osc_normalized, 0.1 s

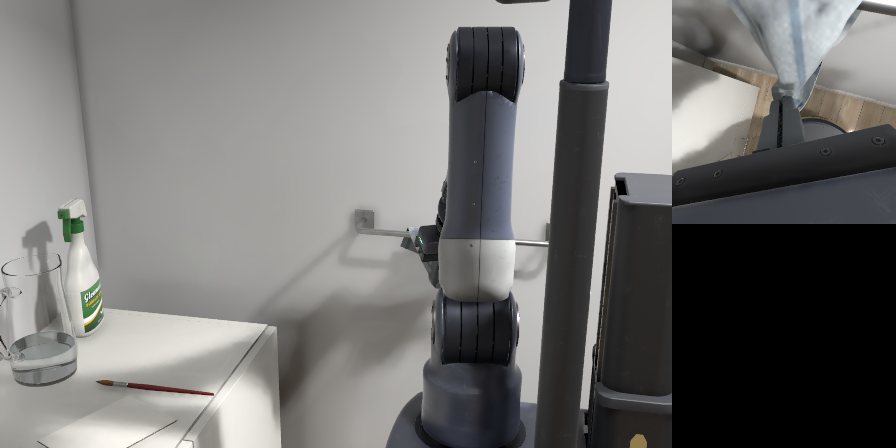R 156 -340 952, 25 -41 -88, -86 -50 -1, 2. Camera -31 1138 1554, 24 -92 -32, -97 -25 -1

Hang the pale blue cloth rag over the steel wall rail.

[0.000, 0.000, 0.000, 0.000, 0.000, 0.000, 0.97]
